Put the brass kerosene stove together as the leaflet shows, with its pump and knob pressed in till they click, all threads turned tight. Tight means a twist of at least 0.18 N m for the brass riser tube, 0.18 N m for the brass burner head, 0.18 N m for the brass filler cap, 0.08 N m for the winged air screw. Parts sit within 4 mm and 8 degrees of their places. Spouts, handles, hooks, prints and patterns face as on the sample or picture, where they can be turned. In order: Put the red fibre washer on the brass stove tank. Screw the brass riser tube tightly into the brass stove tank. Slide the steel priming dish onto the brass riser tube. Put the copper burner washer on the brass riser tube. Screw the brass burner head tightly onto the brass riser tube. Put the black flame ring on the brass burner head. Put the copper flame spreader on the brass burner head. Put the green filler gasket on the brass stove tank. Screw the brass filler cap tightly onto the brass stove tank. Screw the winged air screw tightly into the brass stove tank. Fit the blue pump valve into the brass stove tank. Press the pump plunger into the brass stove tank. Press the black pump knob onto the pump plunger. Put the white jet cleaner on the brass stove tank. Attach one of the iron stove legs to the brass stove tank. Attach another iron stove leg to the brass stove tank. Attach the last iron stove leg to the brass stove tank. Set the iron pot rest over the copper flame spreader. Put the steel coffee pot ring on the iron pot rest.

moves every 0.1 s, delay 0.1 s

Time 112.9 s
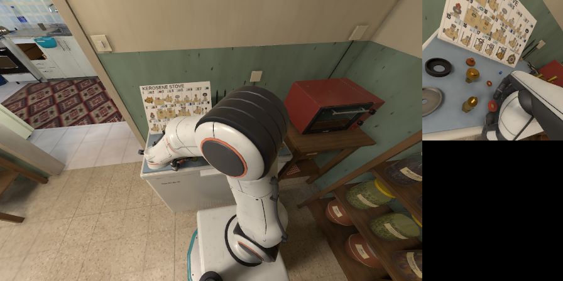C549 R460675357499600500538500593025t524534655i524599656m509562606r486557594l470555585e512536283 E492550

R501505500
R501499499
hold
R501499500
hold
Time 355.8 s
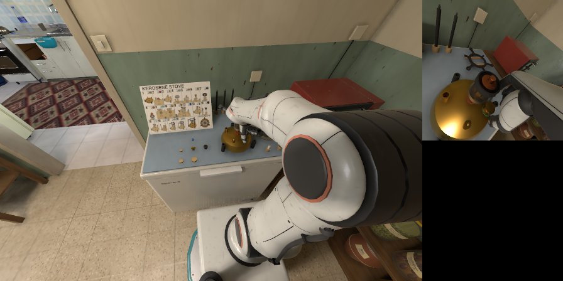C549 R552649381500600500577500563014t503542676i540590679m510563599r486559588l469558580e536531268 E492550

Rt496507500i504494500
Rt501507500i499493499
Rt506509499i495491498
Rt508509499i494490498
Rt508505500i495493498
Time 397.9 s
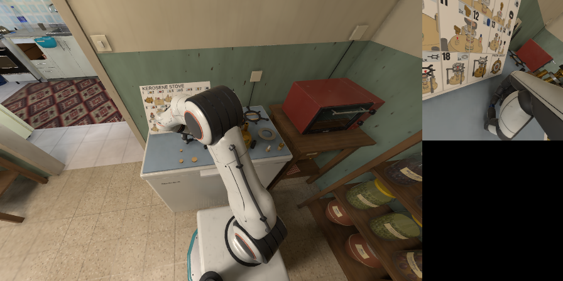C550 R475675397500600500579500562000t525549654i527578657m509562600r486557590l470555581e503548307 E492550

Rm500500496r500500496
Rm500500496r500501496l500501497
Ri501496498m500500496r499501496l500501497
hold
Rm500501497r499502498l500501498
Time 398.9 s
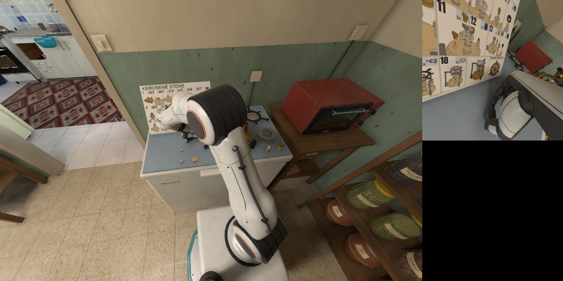C550 R477670397500600500576500565000t524549655i526578657m509563592r486560582l469558574e509544303 E492550

R537466502500483500500
R538465502500481500500
R538465503500481500500
R539465503500482500500
R538466502500482500500
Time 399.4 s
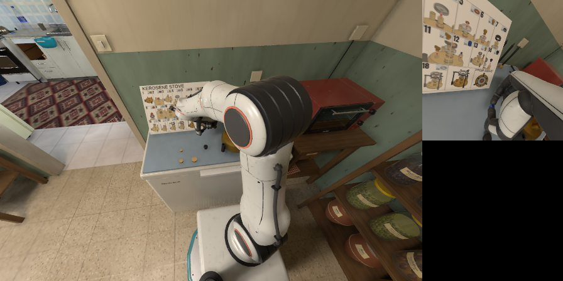C549 R496651399500600500550501586000t524549655i526578657m509563592r486560582l469559574e526534286 E492550

R538466502501482500500
R536468502501483500500
R533469502500484500500
R530472502500485499500
R528473502500486499500
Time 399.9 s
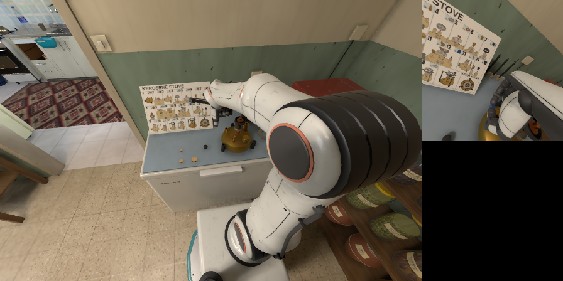C549 R515634400499600500520500598000t524549655i526578657m509563592r486560582l469559574e535531271 E492550

R527476501500487500500
R528477501500486500500
R529478502500486500500
R530481502500486500500
R533487503500486500500
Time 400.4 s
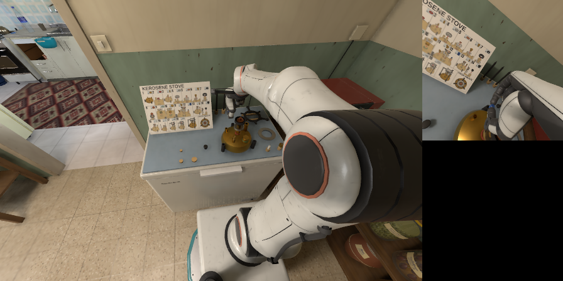C549 R531622401500600500495500600000t524549655i526578657m509563592r486560582l469559574e536531268 E492550

R536494503500485500500
R539502503500484500500
R540512503500483500500
R535524503500482500500
R523536502500482500500
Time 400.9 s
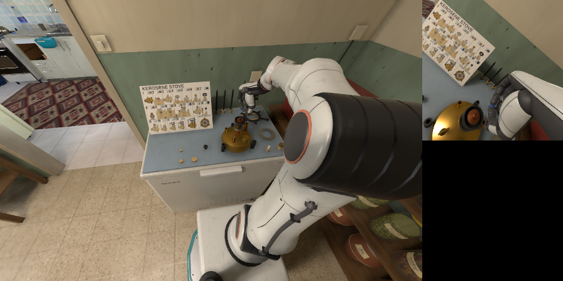C549 R551623403500600500466500594000t524549655i526578657m509563592r486560582l469559574e540532279 E492550

R512539501500485499500
R505534500500490499500
R502524499500494500500
R501517499
R500509499
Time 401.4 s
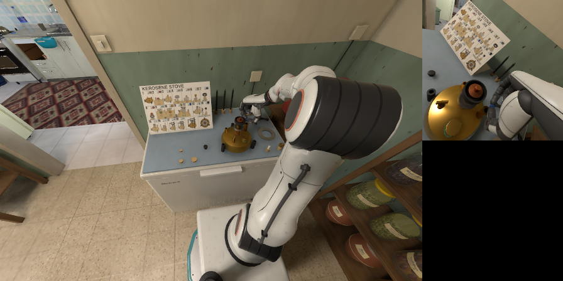C550 R556640403500600499447501585000t524549655i526578657m509563592r486560582l469559574e545535289 E492550

R500503499
R500500499
hold
hold
hold
Rt502504499
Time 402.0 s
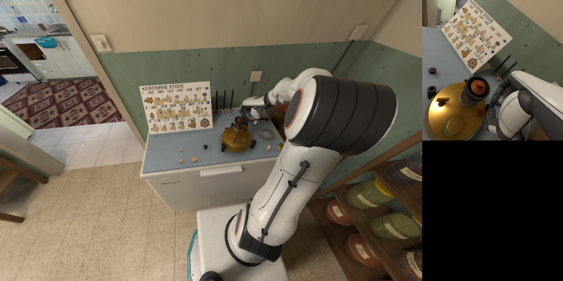C550 R556642403500600499447501585000t524549655i526578657m509563592r486560582l469559574e545535290 E492550

hold
R499499499
hold
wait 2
R500500499
R500501498
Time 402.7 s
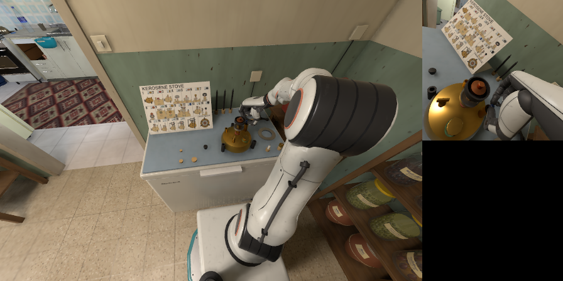C550 R556642403500600499447501585000t525549655i526578657m509563592r486560582l469559574e545535289 E492550

R500502498
R500503498
R500505499
R500505499
R500504499
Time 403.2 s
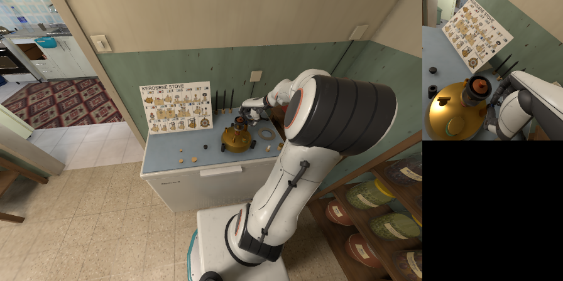C550 R556644403500600499447501585000t525549655i526578657m509563592r486560582l469559574e545535290 E492550

hold
R500499499
hold
hold
hold
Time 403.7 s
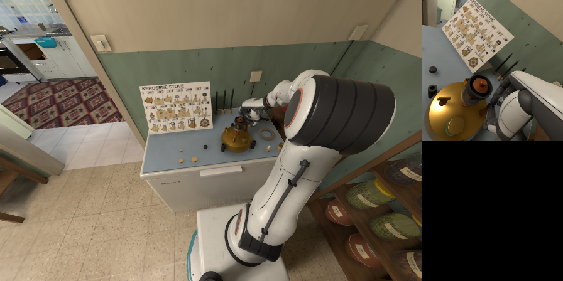C550 R556644403500600499447501585000t525549655i526578657m509563592r486560582l469559574e545535290 E492550

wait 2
Rt500503499i500497499
Rt500501500i500499500
Rt500499500i500501500
Rt500499500
Rt500498500i500502500
Rt501498500i500503500
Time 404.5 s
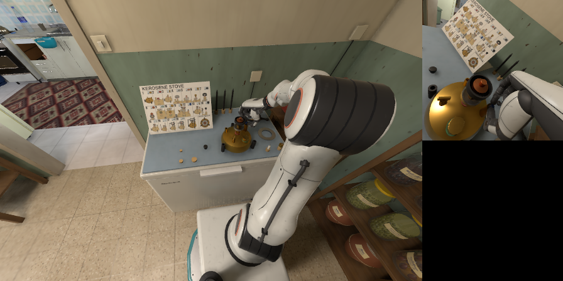C550 R556644403500600499447501585003t525547655i526579657m509563592r486560582l469559574e545535290 E492550

Rt500494500i499508500m500500502r500499502l500499502
Rt499494499i498511499m500499507r500500505l500500504
Rt499495500i499508500m500500509r500499506l500500505
Rt499498499i499503500m500500509r500500505l500500504
Rt500502500m500500503r500501504
